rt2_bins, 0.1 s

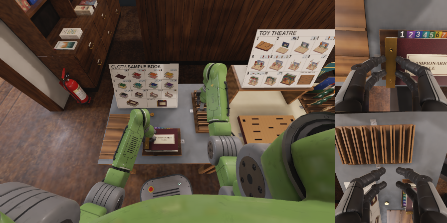R 481 -278 978, 0 0 -100, -99 17 0, 22, tips 19 -19 146, 18 19 146, -18 19 146, -18 -19 146. L 388 55 869, 1 0 -100, -18 -98 0, 19, tips 18 16 146, 18 -18 147, -18 -18 146, -18 17 146. Base. Head -10 60. Camera 98 -12 1649, 49 -9 -87, -17 -98 0

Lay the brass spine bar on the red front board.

0 128 128 128 128 128 128 211 128 128 128 128 128 128 128 128 128 128 128 128 128 128 128 128 128 128 216 128 128 128 128 126 128 128 126 128 128 130 128 128 128 128 128 128
